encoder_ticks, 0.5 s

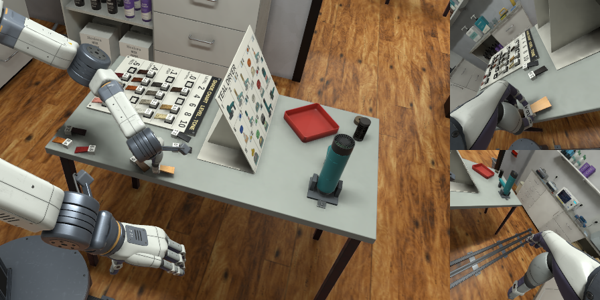R joints -4 141 -35 125 -25 1 155, 418 -451 1087, 0 0 -100, 100 0 0, 96, tips 15 -12 123, 21 106 124, 4 106 125, -13 107 122, -28 104 102. L joints 56 -1 -85 71 35 -115 144, 506 1 841, 0 0 -100, -26 -96 0, 11, tips 15 -28 124, 15 -65 125, 6 -44 70, -10 -41 62, -21 -39 56. Torso joints 770. Base. Camera 388 -856 1827, 25 64 -72, 96 -27 9
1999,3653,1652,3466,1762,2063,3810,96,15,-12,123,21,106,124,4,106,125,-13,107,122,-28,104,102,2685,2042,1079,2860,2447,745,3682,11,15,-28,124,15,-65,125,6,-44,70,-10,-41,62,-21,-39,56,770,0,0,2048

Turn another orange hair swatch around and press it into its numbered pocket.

1999,3653,1651,3466,1761,2063,3810,96,15,-12,123,21,106,124,4,106,125,-13,107,122,-28,104,102,2761,2272,963,3202,2393,892,3434,0,16,-40,121,17,-53,122,6,-44,66,-10,-41,58,-21,-40,53,770,0,0,2048
